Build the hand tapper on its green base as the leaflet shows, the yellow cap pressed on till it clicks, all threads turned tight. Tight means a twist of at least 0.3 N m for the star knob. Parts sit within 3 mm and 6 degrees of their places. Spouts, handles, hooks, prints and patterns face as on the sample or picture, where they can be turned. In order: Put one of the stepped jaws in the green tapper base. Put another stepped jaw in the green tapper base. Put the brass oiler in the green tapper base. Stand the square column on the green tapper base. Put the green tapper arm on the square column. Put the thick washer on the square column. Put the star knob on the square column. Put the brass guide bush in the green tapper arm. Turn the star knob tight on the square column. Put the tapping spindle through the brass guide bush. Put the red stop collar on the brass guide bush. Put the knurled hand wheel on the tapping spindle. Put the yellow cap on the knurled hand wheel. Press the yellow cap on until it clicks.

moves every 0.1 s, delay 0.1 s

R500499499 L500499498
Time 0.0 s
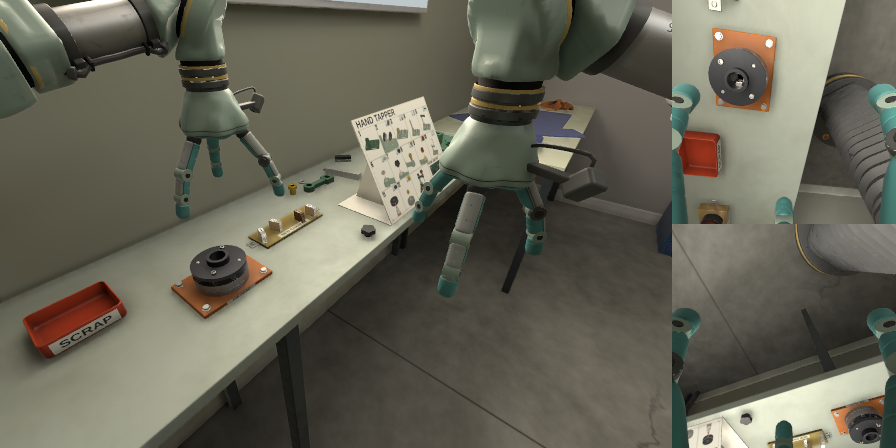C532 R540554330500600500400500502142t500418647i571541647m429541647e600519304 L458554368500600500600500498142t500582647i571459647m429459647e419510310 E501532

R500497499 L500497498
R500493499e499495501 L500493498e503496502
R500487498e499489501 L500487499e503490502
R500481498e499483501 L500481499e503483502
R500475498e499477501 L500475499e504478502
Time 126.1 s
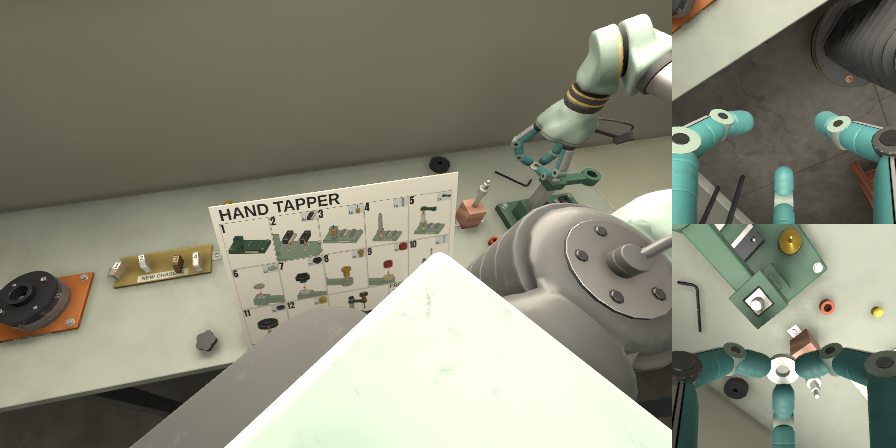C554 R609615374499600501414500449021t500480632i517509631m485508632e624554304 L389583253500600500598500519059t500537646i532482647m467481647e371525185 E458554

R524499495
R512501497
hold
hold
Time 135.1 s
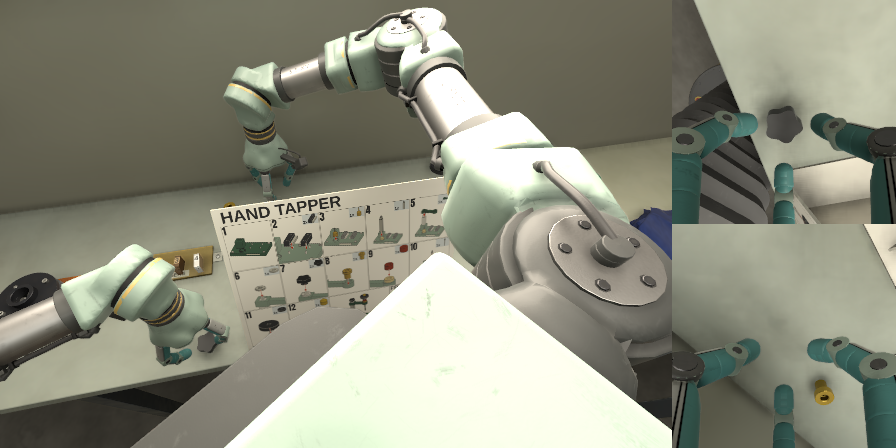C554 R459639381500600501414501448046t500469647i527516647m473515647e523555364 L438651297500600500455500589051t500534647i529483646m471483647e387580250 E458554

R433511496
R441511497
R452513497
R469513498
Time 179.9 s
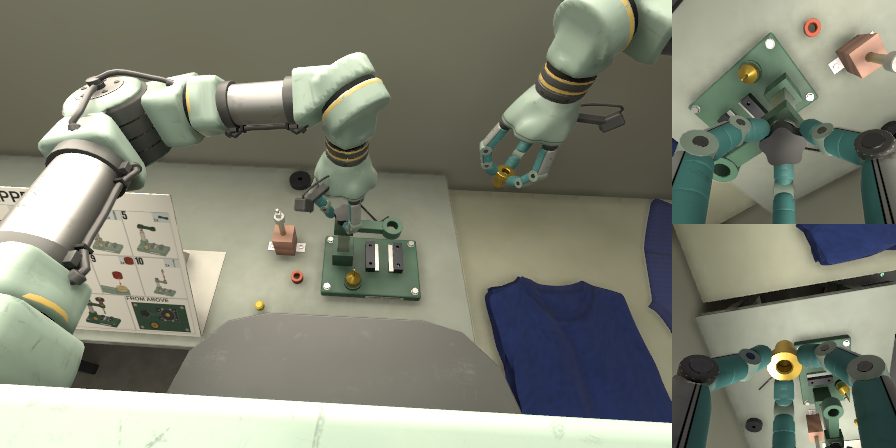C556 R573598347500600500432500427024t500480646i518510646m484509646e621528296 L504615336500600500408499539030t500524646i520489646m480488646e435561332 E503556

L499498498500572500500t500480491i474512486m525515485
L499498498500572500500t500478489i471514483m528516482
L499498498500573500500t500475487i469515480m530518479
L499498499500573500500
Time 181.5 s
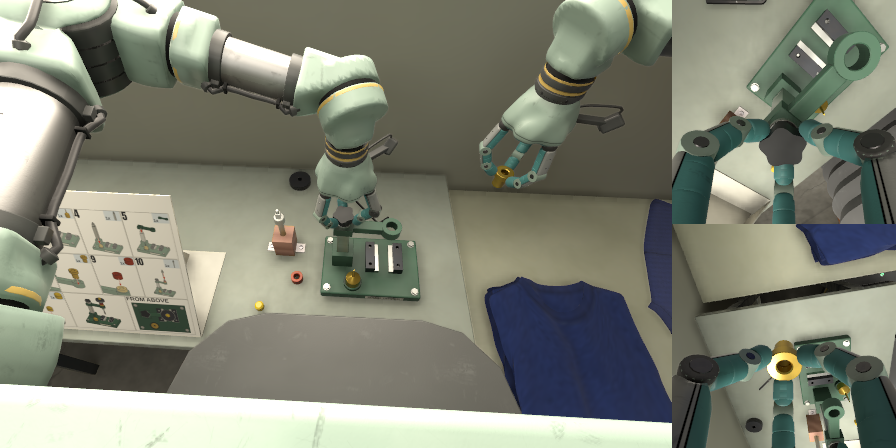C556 R573599347500600500432500427024t500480646i518511646m483509647e621528296 L504615336500600500582500443029t500523646i520489646m480488646e437536332 E503556

L498497498500572500500
L498497499500573500500
L498497499500573500500i468513480
L499497499501573500500
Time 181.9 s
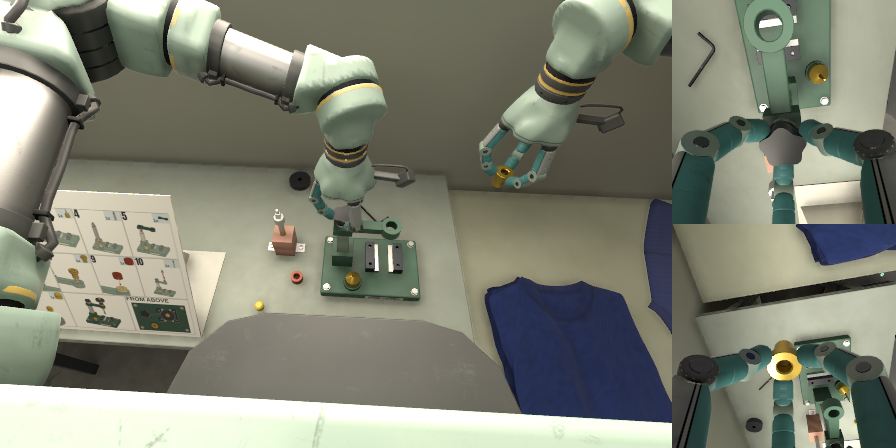C556 R573599347500600500432500427024t500480646i518511646m483509647e621528296 L504615336500600500512500401029t500523646i520489646m480488646e438531331 E503556

L499497499501572500500
Ri487491493m516492492 L499497499500573500500
L499497499500573501500
L499497499500560500500
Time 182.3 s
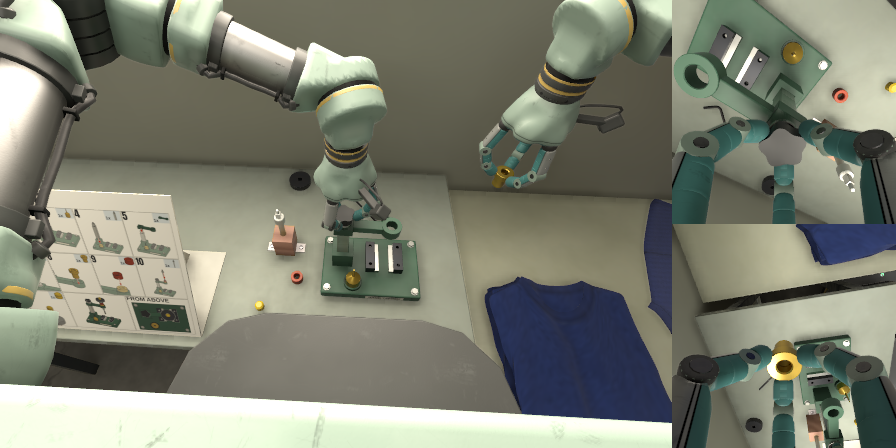C556 R573599347500600500432500427024t500480646i518510646m483509647e621528296 L504615336500600500435500424029t500523646i519488646m480488646e440528331 E503556

L499497499500538500500
hold
hold
hold
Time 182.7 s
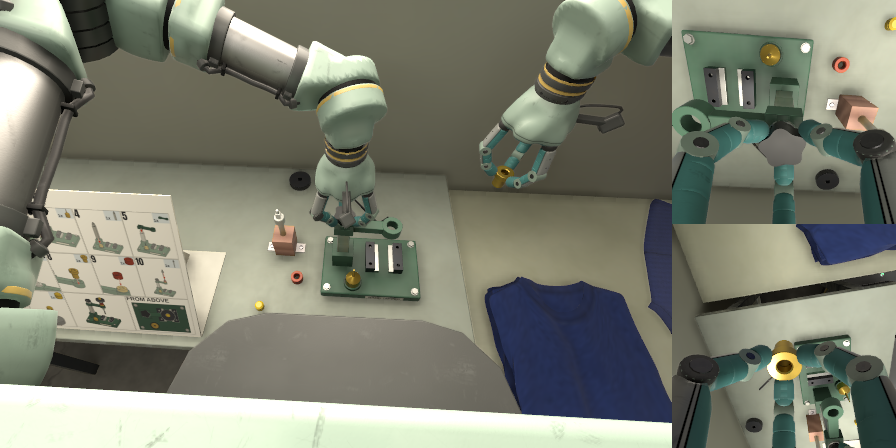C556 R573599347500600500432500427024t500480646i518510646m483510647e621528296 L504615336500600500413500450029t500523646i519488646m480488646e441526330 E503556

Lm531516479
hold
hold
L499496499
L499495499
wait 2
Lt500488495i483507492m518509491
Lt500499500i499500500m501500500
Lt500501500i501499500m499499500
Lt500502500i502499500m498499500
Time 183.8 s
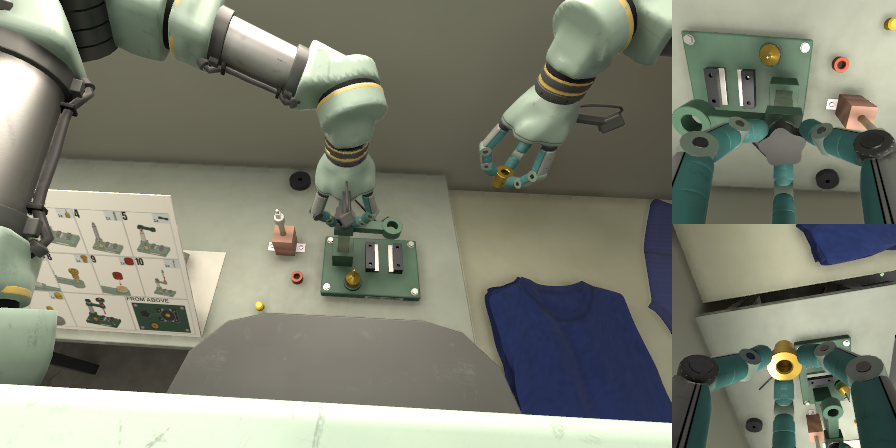C556 R573599347500600500432500427024t500480646i518510646m483510647e621528296 L504615336500600500413500450033t500524647i521487647m478487647e441526330 E503556

Lt500503499i502498499m497499499
Lt500505499i505497499m495497499
Lt500506500i505498500m496498500
hold
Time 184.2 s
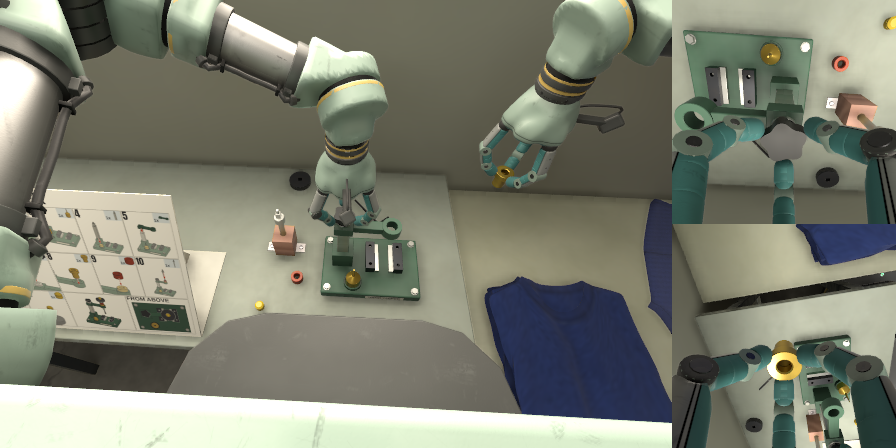C556 R573599347500600500432500427024t500480646i518510646m483510647e621528296 L504614336500600500413500450043t500530646i525485646m474485646e440526330 E503556

L498500498500488500500t500502500
L498499498500465500500
L499499498500444500500t500499500
L499499498501432500500
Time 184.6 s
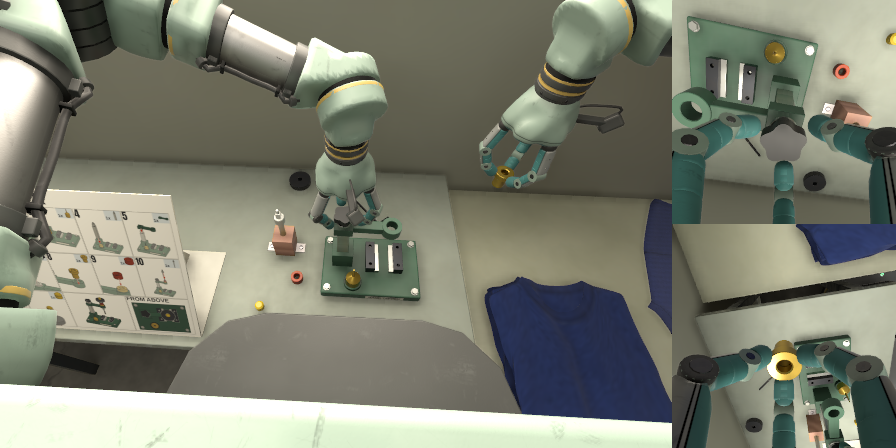C556 R573599347500600500432500427024t500480646i518510646m483510647e621528296 L504614336500600500433500426046t500531646i527485646m473484647e440527331 E503556

L499499499501429500500e495514503
L499499499501428499500
L499499499500427499500
L499499499500427499500
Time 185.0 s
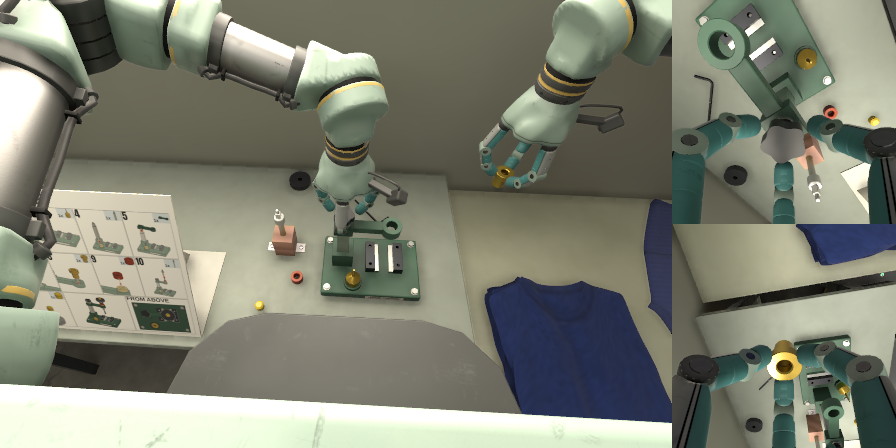C556 R573599347500600500432500427024t500480646i518510646m483510647e621528296 L504615336500600500508500400045t500531646i527485646m473484647e438531331 E503556

L499499498500427500500
L498499498500427500500
L499498498500428500500
L499499499500428499500
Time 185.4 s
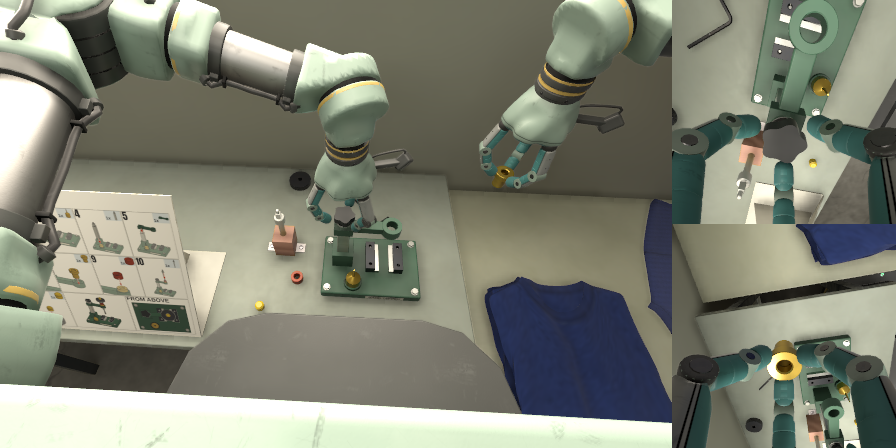C556 R573599347500600500432500427024t500480646i518510646m483510646e621528296 L504615336500600500580500440045t500531646i527485646m473484647e437535332 E503556

L499499499501428499500
L498499499501427500500
L499499499500427500500
L499499499500427500500
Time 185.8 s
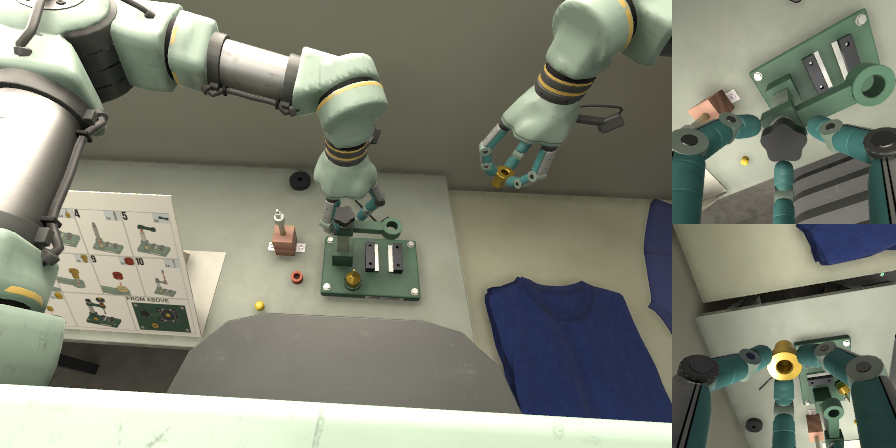C556 R573599347500600500432500427024t500480646i518510646m483510647e621528296 L504615336500600500598500519045t500531646i527485646m473484647e436540333 E503556

L499499499500427499500
L499498498500427500500
L498499498500428500500
L499499498500428500500
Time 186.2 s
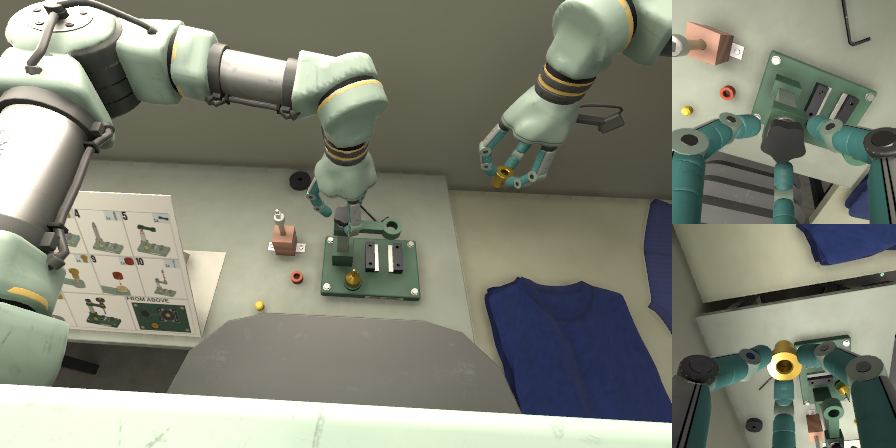C556 R573599347500600500432500427024t500480646i518510646m483510646e621528296 L504615336500600500552500586045t500531646i527485646m473484647e435546333 E503556

Re498502503 L499499499501428500500e498523500
L499499499500427500500
L499499499500427500500
L499499499500427499500
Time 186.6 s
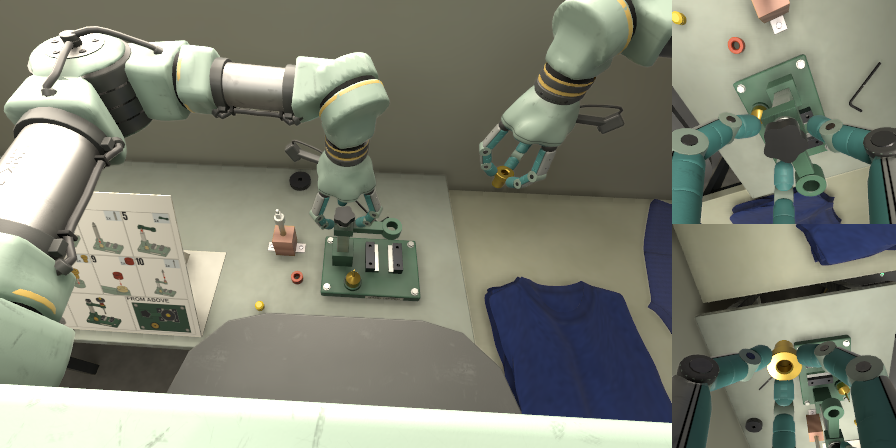C556 R573599347500600500432500427024t500480646i518510646m483510646e621528296 L504615336500600500471500596045t500531646i527485646m473484647e434553333 E503556

L499499499501428500500
L498499499500428500500
L499499499500440500500
L499499498500462500500
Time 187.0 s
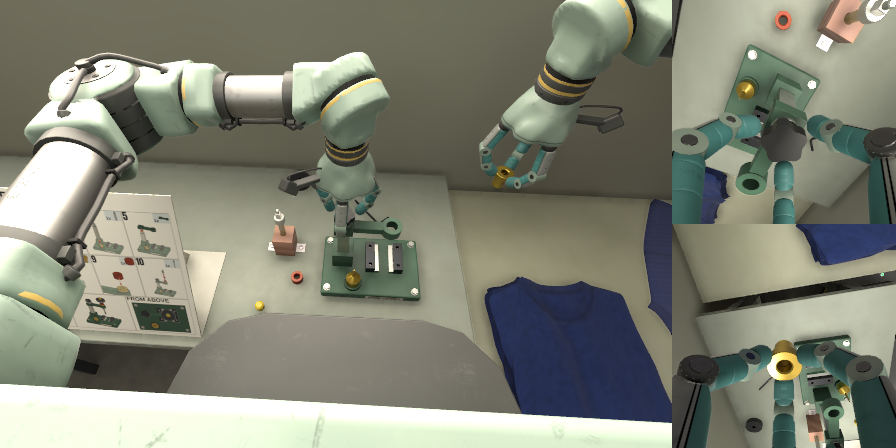C556 R573599347500600500432500427024t500480646i518510646m483510646e621528296 L504615336500600500411500545045t500531646i527485646m473484647e434560332 E503556

Ri486491492m514491492
hold
Lt500496501i496502500m505503500
hold
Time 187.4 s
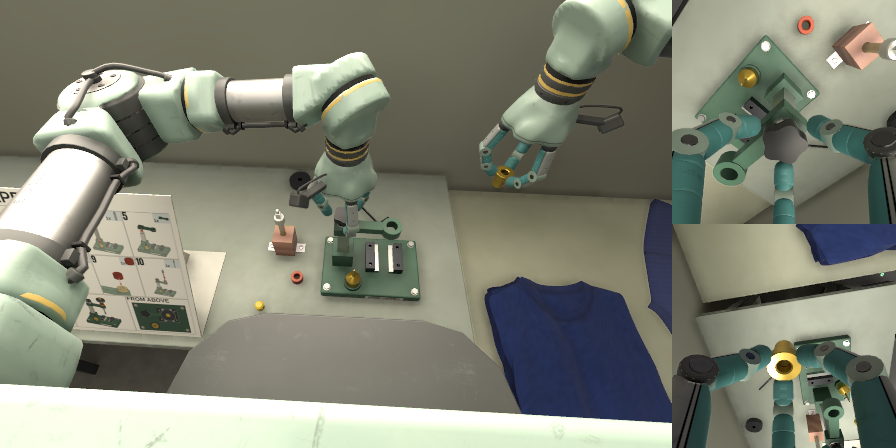C556 R573599347500600500432500427024t500480646i518510646m483509646e621528296 L504615336500600500405500531044t500530646i526485646m474485647e435561332 E503556

Lt500496500i496502500
Lt500494500i496502500m505503500
Lt500494500i496502500m505503500
Lt500495500i500501500m501501500
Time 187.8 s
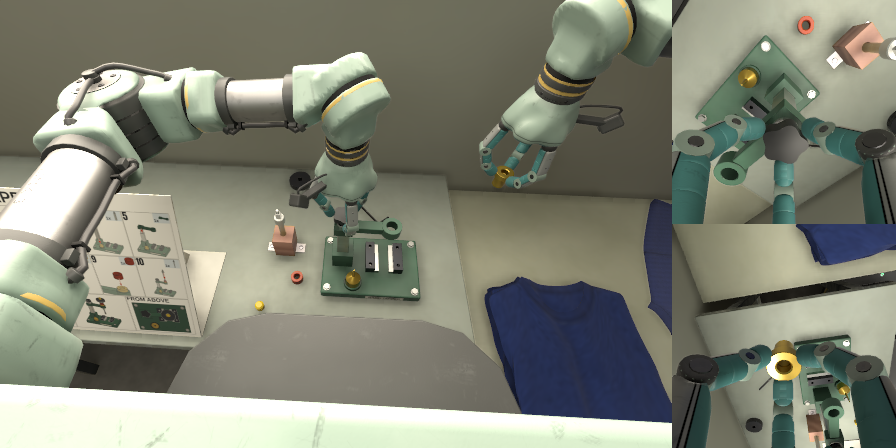C556 R573599347500600500432500427024t500480646i518510646m483509646e621528296 L504615336500600500405500531034t500524647i522487647m478487647e435561332 E503556

Lt500494497i492505497m509505496
Lt500483492i478513488m523513487
Lt500473484i466520476m535520475
Lt500471483i465521474m536522472
L499498499500512499500
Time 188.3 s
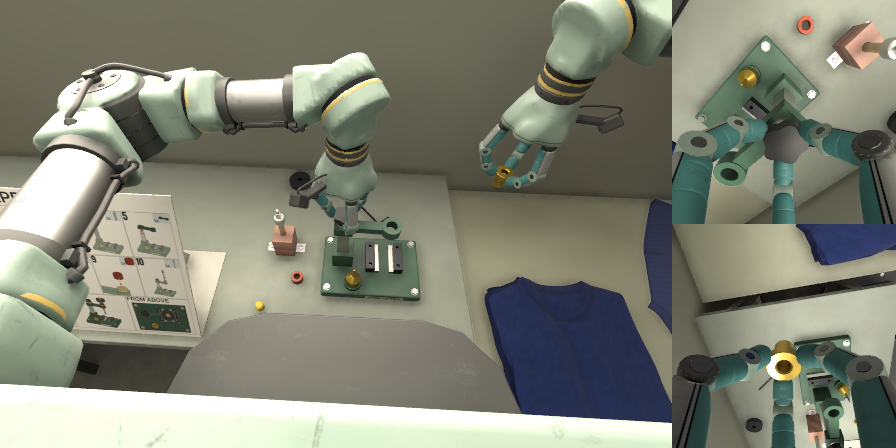C556 R573599347500600500432500427024t500480646i518510646m483509646e621528296 L504615336499600500405499531029t500522646i520488646m481487646e435561332 E503556

L499498499500533499500
L499497499500553500500
L498497499500565500500
L499497499500569500500
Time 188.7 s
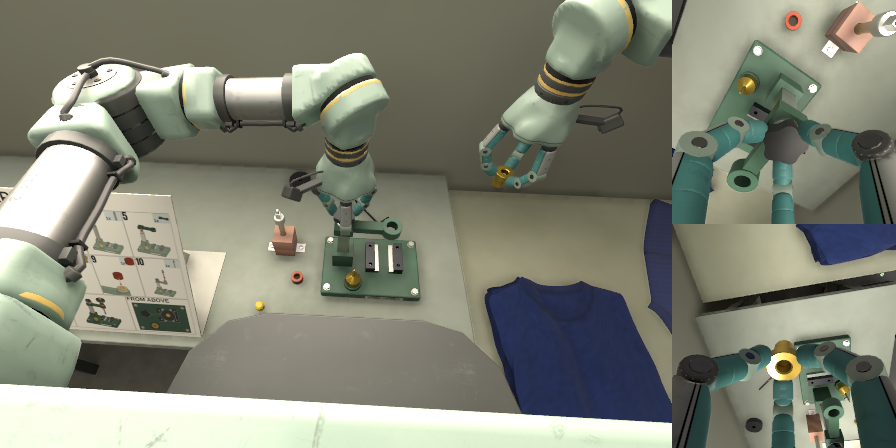C556 R573599347500600500432500427024t500480646i518510646m483509646e621528296 L504615336500600500424500565029t500522646i520488646m481487646e434557332 E503556

L499498499500570500500
L499497499500570500500
L499497498500570500500
Ri487491493m515493492 L499497498500570500500
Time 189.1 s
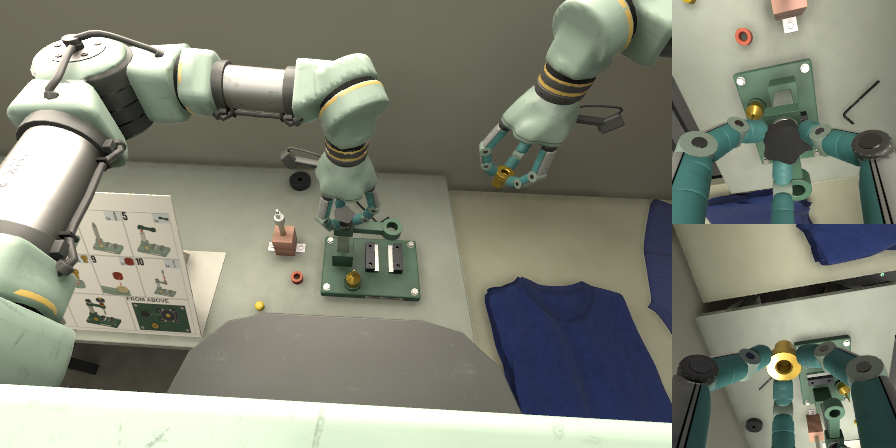C556 R573599347500600500432500427024t500480646i518510646m483509646e621528296 L504615336500600500494500600029t500522646i520488646m481487646e434549333 E503556

L499497498500570500500
L499497498500570500500e503486500
L499497498500569500500
L499497498500569500500
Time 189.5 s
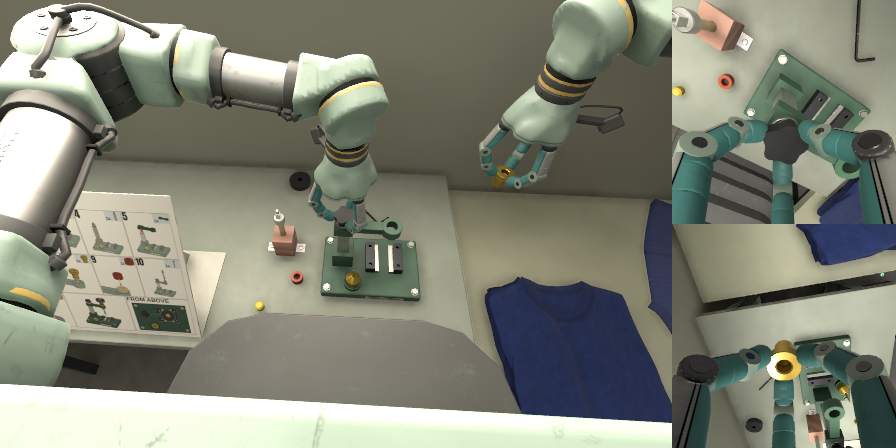C556 R573599347500600500432500427024t500480646i518510646m484509646e621528296 L504615335500600500568500574029t500522646i520488646m481487646e435544333 E503556

L499497498500570500500m534523473
L499497498500570500500
L499497498500570500500
L498497498500570500500
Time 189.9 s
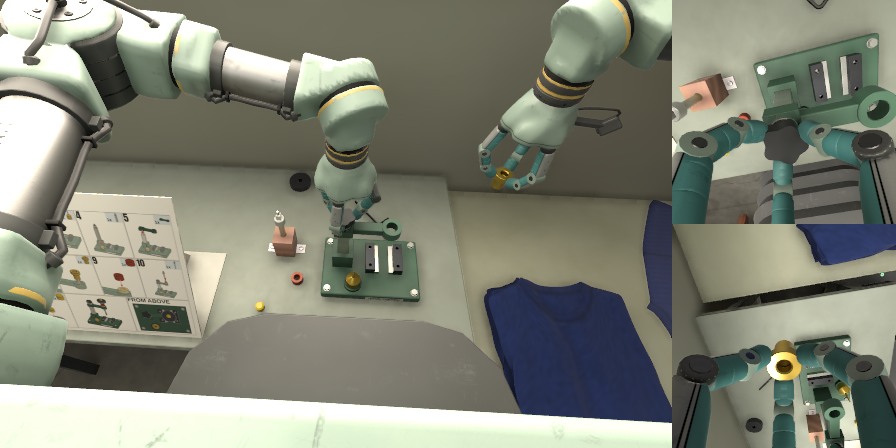C556 R573600347500600500432500427024t500480646i518510646m484509646e621529296 L504616335500600500600500503029t500522646i519487646m481488646e436539332 E503556

L498497498500570500500
L498497498500570500500i469523476
L498497497500570500500i471525476m537519473
L498497497500559500500i474527477m539517473
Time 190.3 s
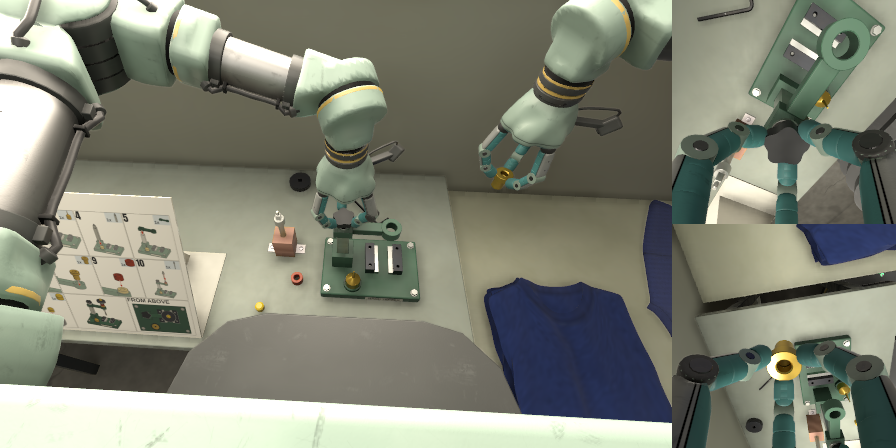C556 R573600347500600500432500427024t500480646i518510646m484509646e621529296 L504616336500600500572500430030t500522646i514484645m476493647e437534331 E503556

L497497496500538501500t500471483i477528478m542514472
Li479525480m545511472
Lm547509471
Ri486492493m514491493
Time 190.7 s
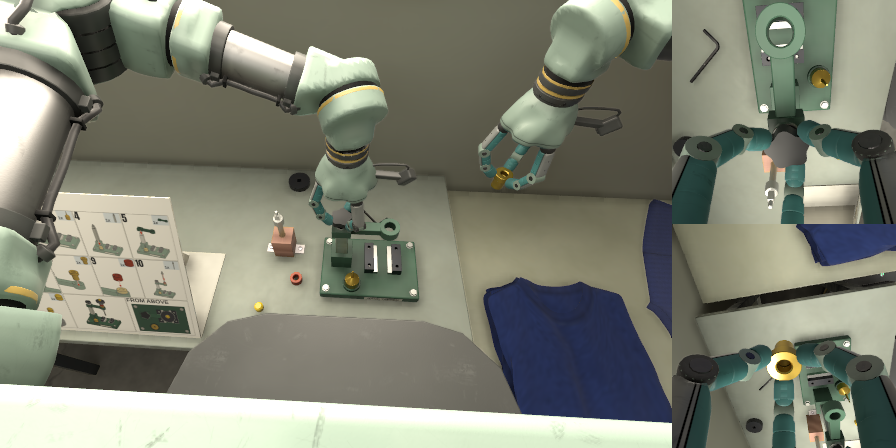C556 R572600347500600500432500427024t500480646i518510646m484509646e620529296 L505616335500600500537500407028t500521645i513489644m472496647e438533331 E503556

L495497498500501500500t499473484i479522481m547508471
L495497498500503500500
L495497498500516500500t499473484i479523481m548507470
L495497498500527500500
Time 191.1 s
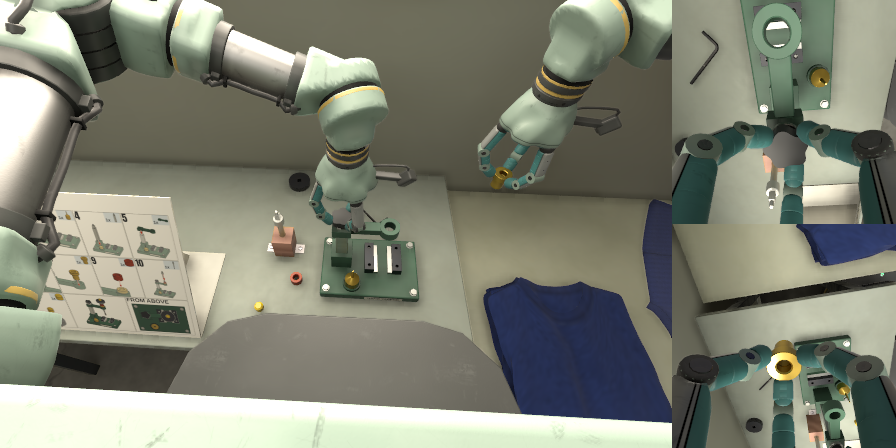C556 R572600347500600500432500427024t500480646i518510646m483509647e620529296 L505616335500600501536500407028t500521645i514489644m473495647e438532331 E503556

L495497499500527500500t499473484m549506470
Lt499473484
L494498500t498473484m549505469
Lt498473484i479523481m550504469
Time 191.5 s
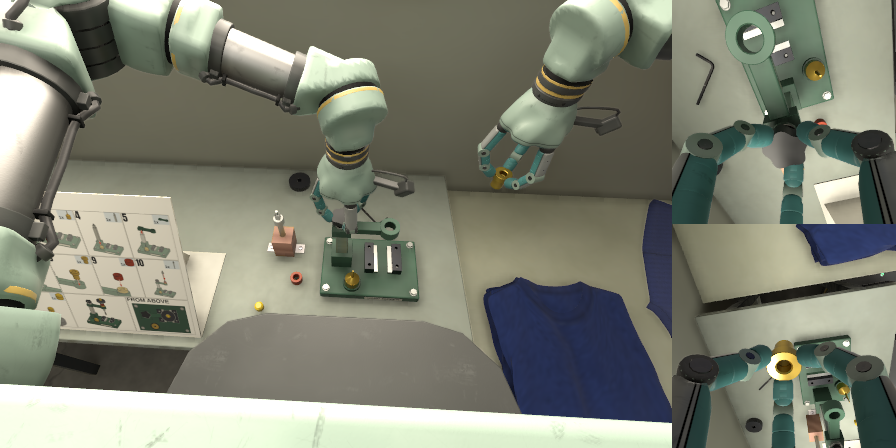C556 R572600347500600501432500427024t500480646i518510646m483509647e620529296 L505616335501600500513500401028t500521645i514490644m473495647e438531332 E503556

Lt498474484
Lt498474485m550504469
Lt499486493i487511492m531506485
Lt500500501i499500500m500501500
Lt500502500i501500500m499500500
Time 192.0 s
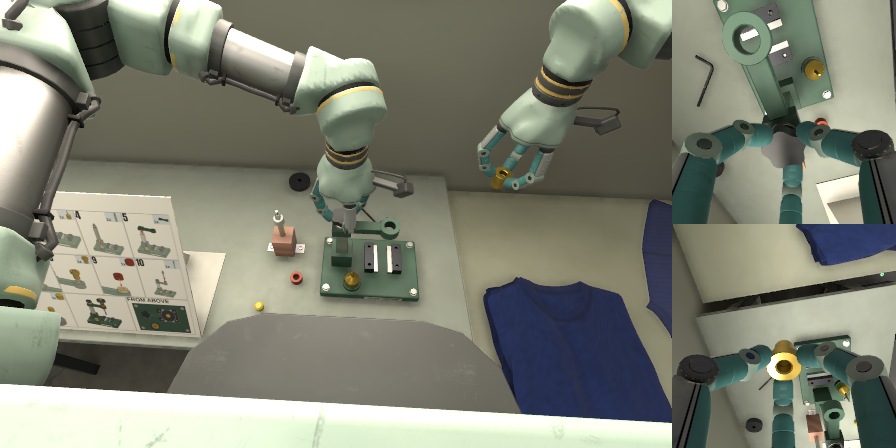C556 R572600347500600500432500427024t500480646i518510646m483509647e620529297 L505616335501600500512500401028t500521645i515489644m473495647e438531332 E503556

L495498500t500502500i502499500m498498500
Lt500502499i502499500m498497500
Lt500506499i507496500m496494500
L498499499500500501500t500508500i509496501m499493500
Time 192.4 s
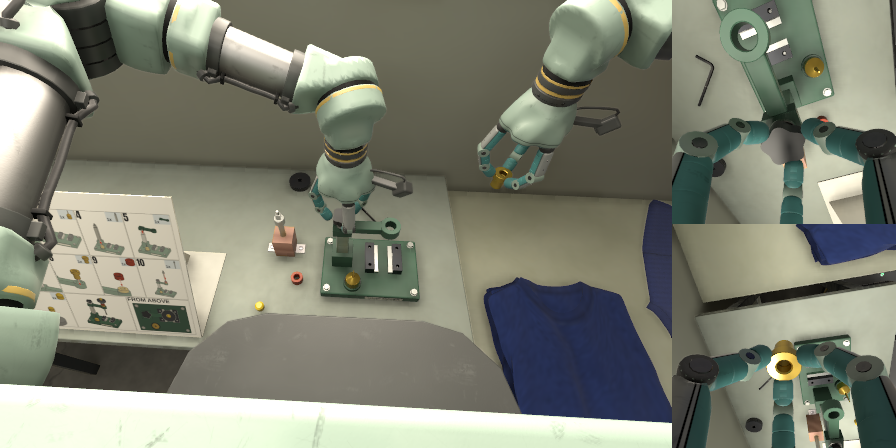C556 R573600347500600500432500427024t500480646i518510646m483509647e621529296 L504615336501600500511500401037t500526646i520487646m470493647e438531332 E503556

Lt500508501i510496501m501493500
Ri487491492m515493492 Lt500503501i506498501m502495500
Li502499500
Lt500499500m501498499
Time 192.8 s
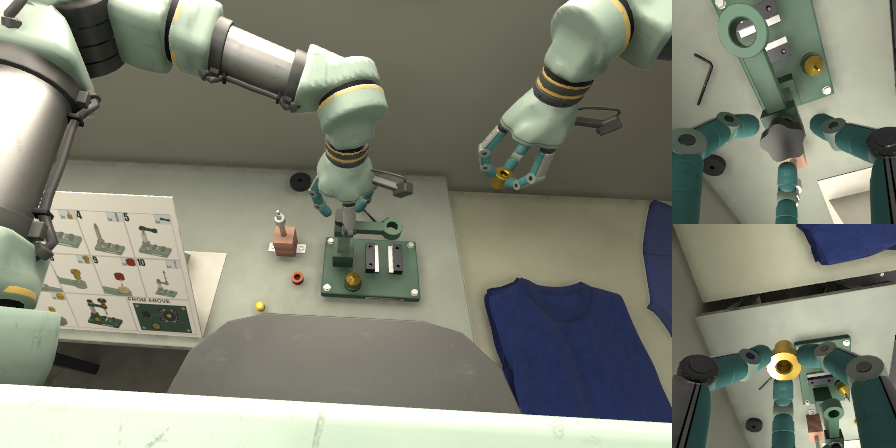C556 R573600347500600500432500427024t500480646i518510646m483509646e621529296 L504615336500600500511500401050t500533647i529483646m471485647e439531331 E503556

Li499500500
L498499499
hold
hold
hold
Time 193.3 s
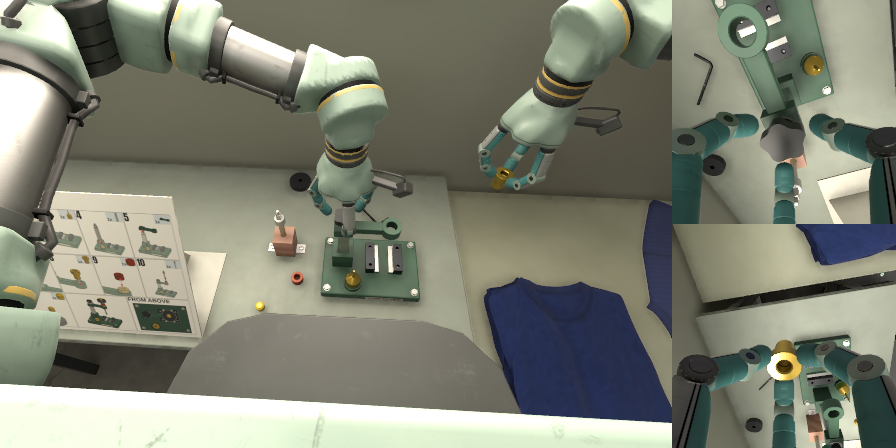C556 R573600347500600500432500427024t500480646i518510646m484510646e621529296 L504616336500600500511500401049t500533647i528483646m472484646e439531331 E503556

hold
hold
L499500498
L499501498
Ri486492493m514491493
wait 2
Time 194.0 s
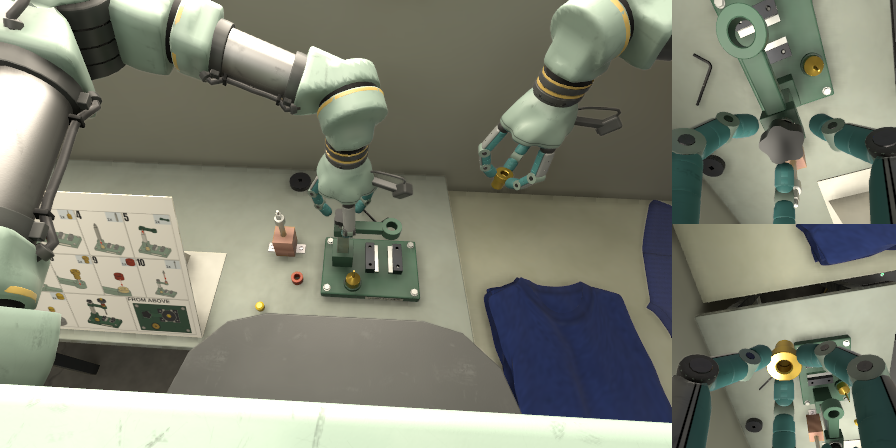C556 R573600347500600500432500427024t500480646i518510646m483509646e621529296 L504616336500600500511500401049t500533647i528483646m472484646e439531332 E503556

Lt500496500i497502500m503501500
Lt500495500i496502500m504502500
Lt500495500i496502500
Lt500495500i496502500m504502500
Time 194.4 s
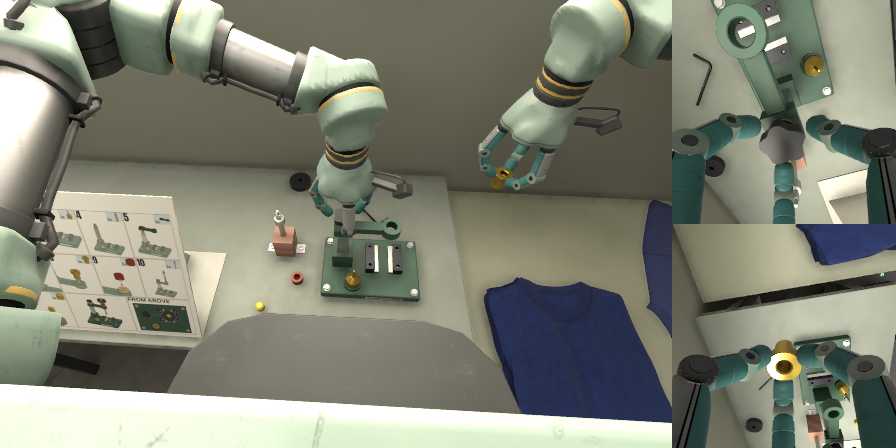C556 R573600347500600500432500427024t500480646i518510646m483509646e621529296 L504616336500600500511500401041t500528646i525485646m475486646e439531332 E503556

Lt500495500i496503500m504502500
Lt500495500
Lt500501500i496503500m504502500
Lt500501500i501500500m504502500
Lt500493497i493504497m507504497
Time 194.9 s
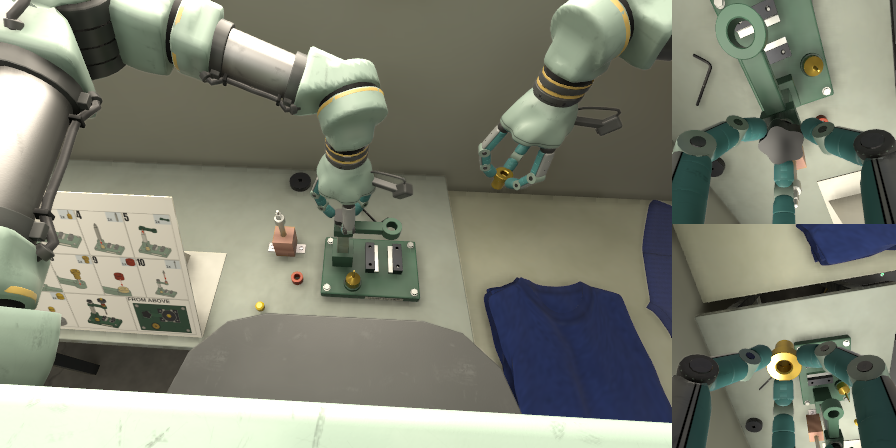C556 R573600347500600500432500427024t500480646i518510646m483509646e621529296 L504616336500600500511500401034t500526647i522488647m478488647e439531332 E503556

Lt500479491i477513487m522513488
Lt500470484i466519476m532519476
L499498499t500472485m532518477
L499498499500502500500t500472484i465520474m533518475
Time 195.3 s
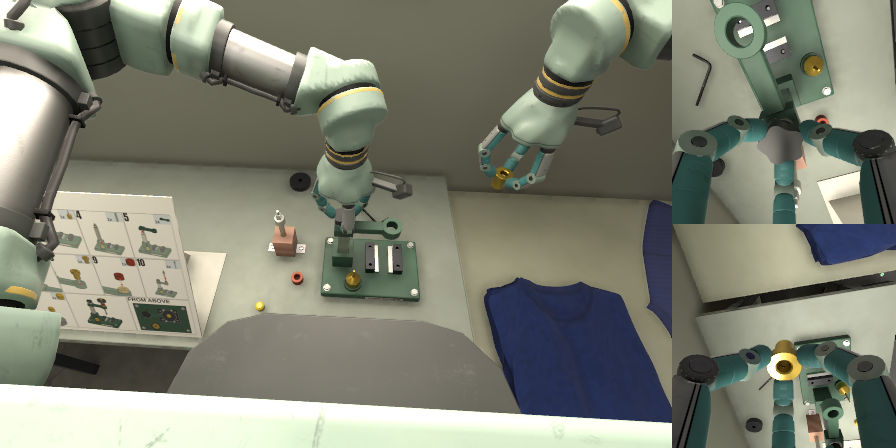C556 R573600347500600500432500427024t500480646i518510646m483509646e621529296 L504616335500600500511500401029t500522646i521488646m481489645e439532332 E503556

L499498499500511500500t500470482i463521471m535519473
L499498499500522500500
L499497499500531500500t500471483
L499497499500534500500i465523472m537517473
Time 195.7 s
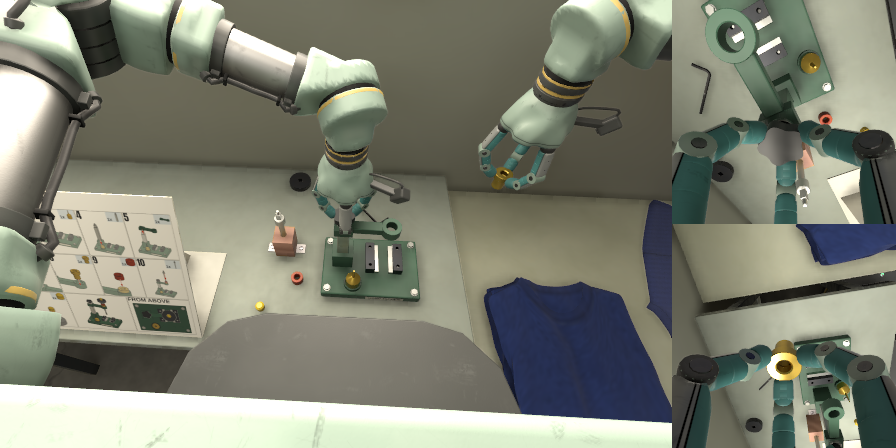C556 R573600347500600500432500427024t500480646i518510646m483509646e621529296 L504616335500600500491500400028t500521645i518486645m479493645e439531332 E503556

L499497500500525500500m539514473
Li469527473m540511473
Li470529473m541509473
L499497499i471530473m541507473
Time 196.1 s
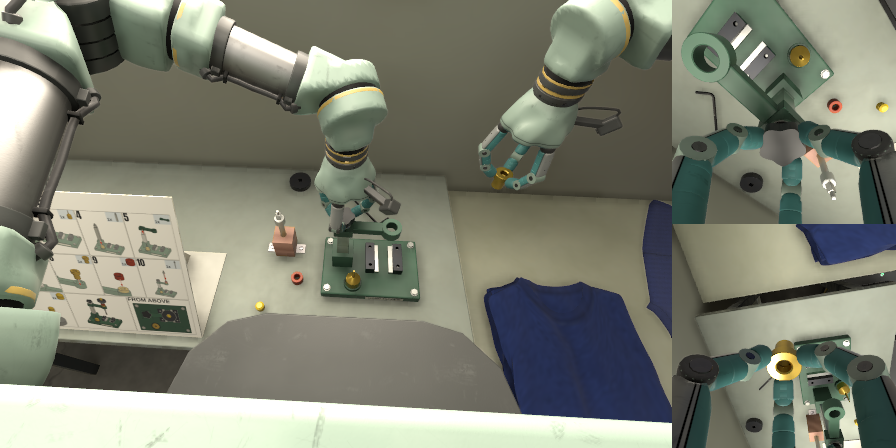C556 R573600347500600500432500427024t500480646i518510646m483509646e621529296 L504616336500600500470499405028t500520645i515483645m478496645e440530331 E503556

hold
Li471532472m542506473
L499497499501509499500
L499497499501523499500i471533472m542504473
L499497499501528500500
Ri487491494m515492492 L500497499500522500500t499472484i473534472m543501473
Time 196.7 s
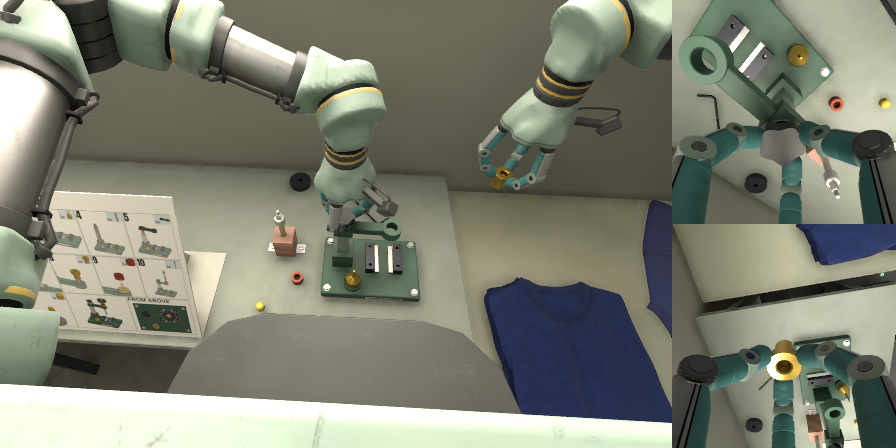C556 R573600347500600500432500427024t500480646i518510646m483509646e621529296 L504616335500600500458500409027t500520645i515482645m479497644e439529331 E503556

Lt499473484i474537472m543499474
Lt499473484i476540471m543497474
Lt499473484i476541471m544495474
Lt499473484i477542471m544494474
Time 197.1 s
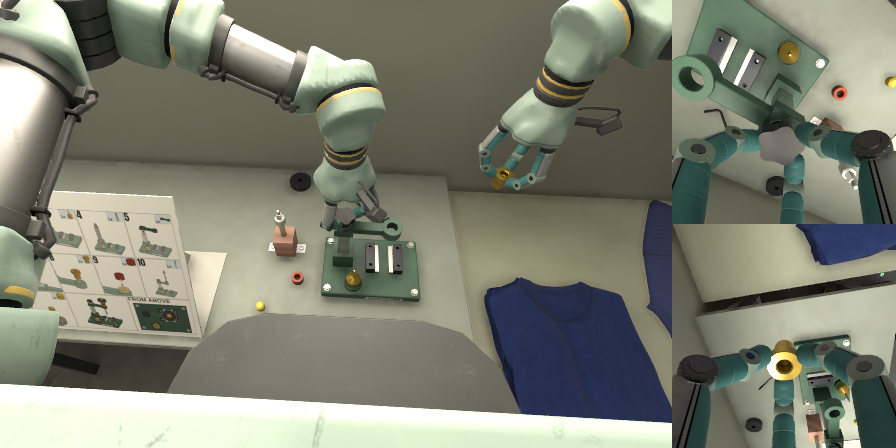C556 R573600347500600500432500427024t500480646i518510646m484509646e621529296 L504616335500600500448500415027t500520645i514480645m479499644e440529331 E503556

Lt499479489i475533475m538500478
Lt500493497i491513495m513502495
Lt500501500i501500500m499500500
Lt500502500i502499500m499498500
Lt500502500i504499500m498496500
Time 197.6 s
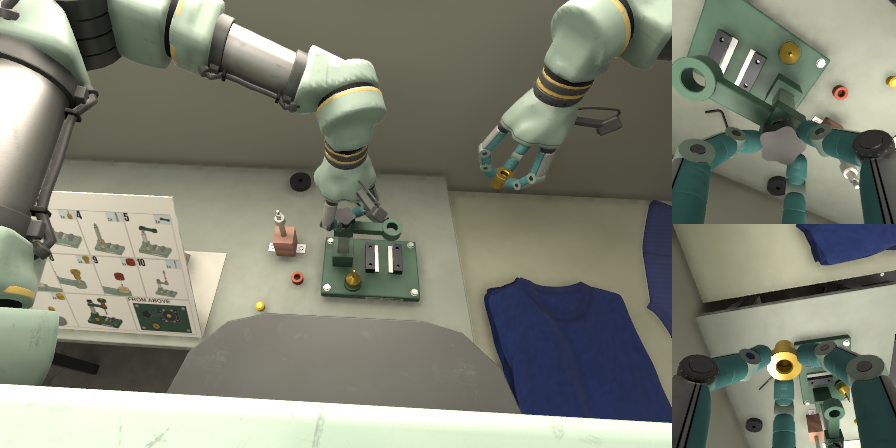C556 R573600347500600500432500427024t500480646i518510646m484509646e621529296 L504616336500600500447500415032t500522646i514479645m475500645e440529331 E503556

Lt500503500i504499500m498496500
Lt500508500i509501501m495490501
Lt500509500i509503501m495488501
Lt500506501i508504502m497485502
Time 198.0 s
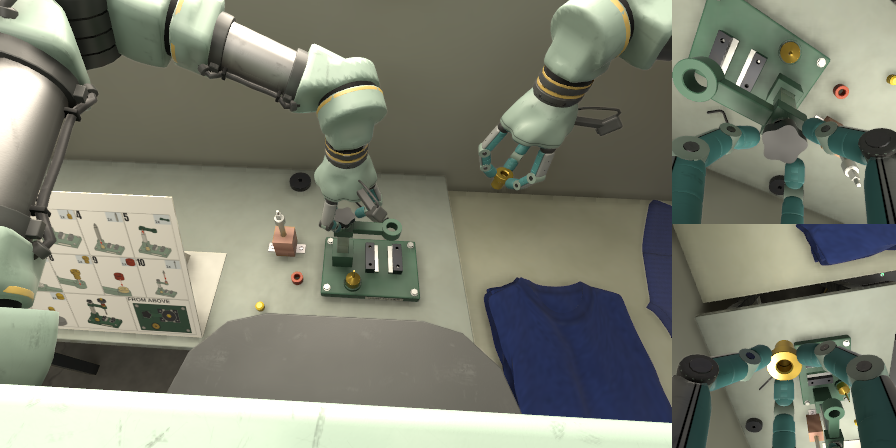C556 R573600347500600500432500427024t500480646i518510646m484509646e621529296 L504616336500600500446500416044t500530646i522480646m471491645e440528331 E503556

Li505503501m500492501
Lm501497501
Li502501500
Li501501500m501501500
hold
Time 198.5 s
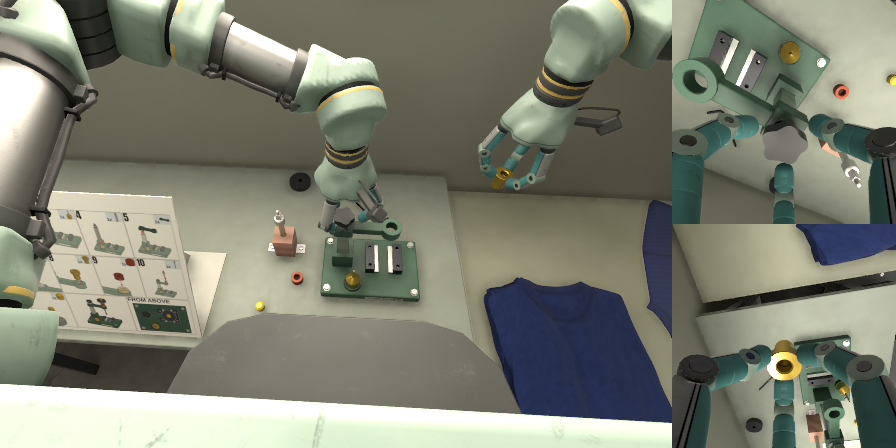C556 R573600347500600500432500427024t500480646i518510646m484509646e621529296 L504616336500600500446500416049t500532647i528484647m471484647e440528331 E503556

hold
R488497496 L499489499
R475497494i486492493 L496478499
R456501490 L485469503
R442506487 L471470506t500496500i496503500m504502500
